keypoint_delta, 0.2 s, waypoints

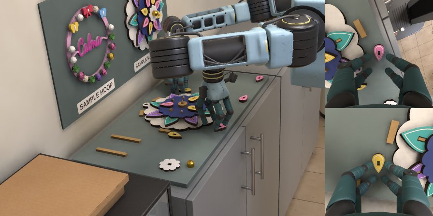R -4 717 1619, 0 100 0, -25 0 -97, 20, tips 18 -19 132, 19 18 131, -19 13 131, -19 -13 131. L 95 697 1314, 0 100 0, 62 0 -79, 29, tips 18 22 131, 19 -23 131, -19 -23 131, -19 22 131. Base. Camera 747, -4 44 90, 100 9 0

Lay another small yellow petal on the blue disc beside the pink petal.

R501502500496500484504499515t500505499i500496499m500500499r500500499 L500500500497500504502500497i500500500m500500500r500501500 B500500500
